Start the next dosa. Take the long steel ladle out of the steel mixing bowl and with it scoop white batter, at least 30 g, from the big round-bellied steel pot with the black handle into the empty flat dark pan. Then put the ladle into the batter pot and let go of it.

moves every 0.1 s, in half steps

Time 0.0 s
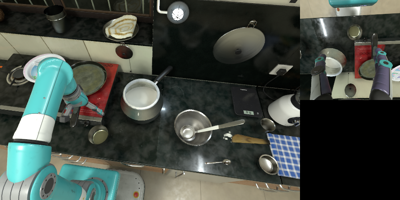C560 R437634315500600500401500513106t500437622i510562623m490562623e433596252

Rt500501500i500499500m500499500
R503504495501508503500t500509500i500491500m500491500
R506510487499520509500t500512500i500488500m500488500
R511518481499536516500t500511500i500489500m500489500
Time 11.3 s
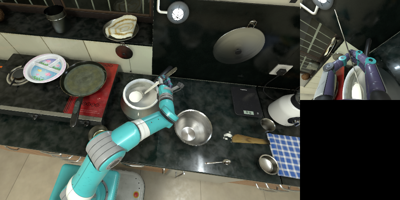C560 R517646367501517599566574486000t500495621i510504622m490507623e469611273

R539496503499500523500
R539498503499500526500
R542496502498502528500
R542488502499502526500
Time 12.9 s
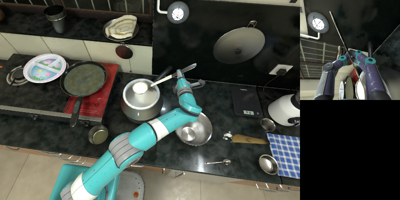C560 R533638368496519598538591484000t500495621i510503622m490508623e480622276

hold
hold
hold
Ri500483491m500470479
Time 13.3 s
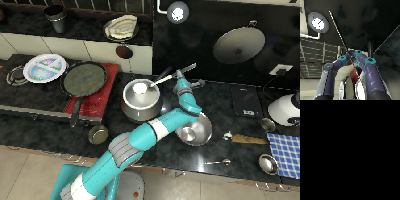C560 R533638368496519598538591484000t500495621i510503622m490508623e480622276

hold
hold
hold
R485500507498498503500
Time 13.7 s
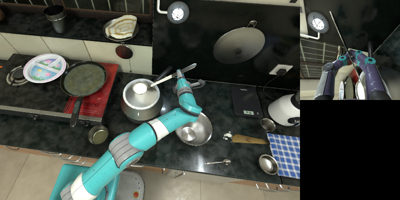C560 R533638368496519598538591484000t500495621i510503622m490508623e480622276

R469502517
R445502530498500503500
R428502538497502505500
R412504544497500505500
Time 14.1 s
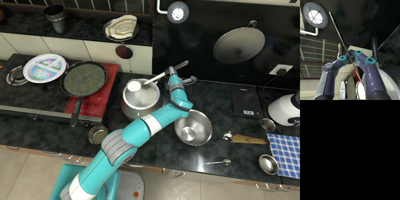C560 R523639374495520598537591483000t500495621i510503622m490508623e474618278

R405506547497500505500
R404504548497500505500
R402502547
R403504545
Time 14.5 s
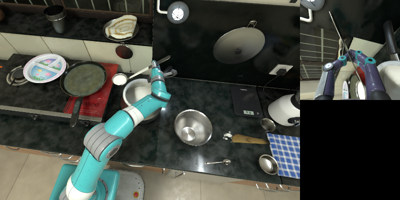C560 R503640384495522597535592481000t500495621i510503622m490508623e463612280

R403508543
R404512541
R404518541499500502500
R407522540
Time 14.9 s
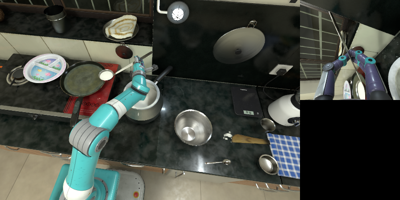C560 R482643393495522597535592481000t500495621i510503622m490508623e454610283

R412526539i500484491m500469478
R414526541
R420518542500498500500
R429492543503492488500
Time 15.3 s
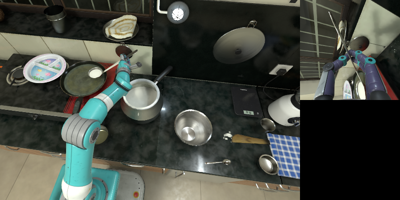C560 R464648402495523597535592481000t500495621i510503622m490508623e447611288

R438468540505486475500
R445454535508482467500
R445450530510480464500
R444454525513480463500
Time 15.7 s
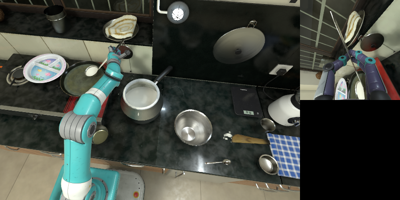C560 R451639410488519597557582491000t500495621i510503622m490508623e443613292

R446456519512482465500
R447460514514482466500
R447464510514482466500
R449470507514484466500
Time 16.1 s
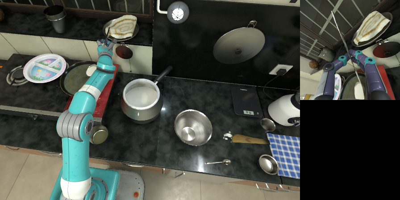C560 R440631413480514597577564506000t500495621i510503622m490507622e440614293

R449472504514484466500
R450474499515484467500
R449476497516484470500
R451478491518484471500
